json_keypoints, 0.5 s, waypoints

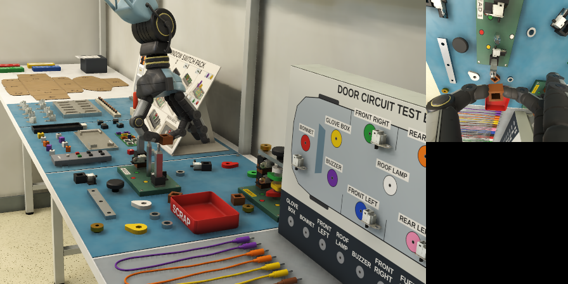R 654 7 137, 0 -24 -97, 100 -6 2, 22, tips 0 -26 157, 30 107 171, 0 19 159, -30 95 176. Base. Camera -37 -1268 564, 52 80 -28, 84 -54 4
{"arm": {"points": [653.7, 35.6, 253.3, 633.3, 8.3, 136.3, 675.0, 6.0, 137.1], "thumb": [0.0, -25.7, 157.3], "index": [30.3, 107.4, 170.7], "middle": [0.0, 19.4, 159.1], "ring": [-30.3, 94.8, 176.0]}, "base": [0.0, 0.0, 0.000]}

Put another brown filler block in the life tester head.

{"arm": {"points": [652.4, 52.1, 258.9, 634.7, 26.5, 142.3, 661.1, 22.3, 142.2], "thumb": [0.0, -15.7, 152.3], "index": [30.3, 106.4, 170.7], "middle": [0.0, 5.4, 152.2], "ring": [-30.3, 91.8, 177.0]}, "base": [0.1, 0.0, 0.000]}
